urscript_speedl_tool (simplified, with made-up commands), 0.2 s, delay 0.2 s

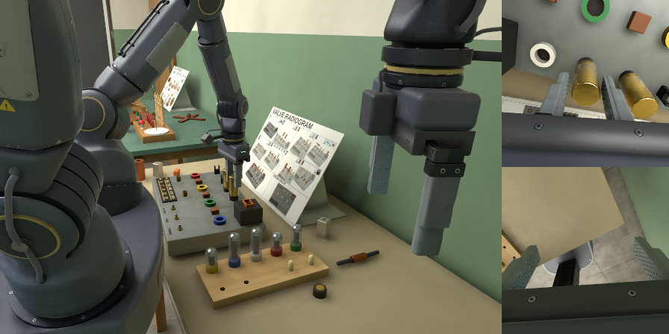R 147 164 324, 0 100 0, 1 0 -100, 110. L -48 427 1010, 0 100 0, -53 1 85, 38. Base. Camera 538, 0 35 94, 100 -1 0

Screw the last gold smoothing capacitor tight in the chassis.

right: speedl(in_tool([0.000, 0.000, 0.000, 0.00, 0.00, 0.00]), a=5)
right: rq_move(0)
left: speedl(in_tool([0.000, 0.002, 0.001, -0.02, -0.01, 0.00]), a=5)
left: rq_move(202)
set_base([0.000, 0.000, 0.00])
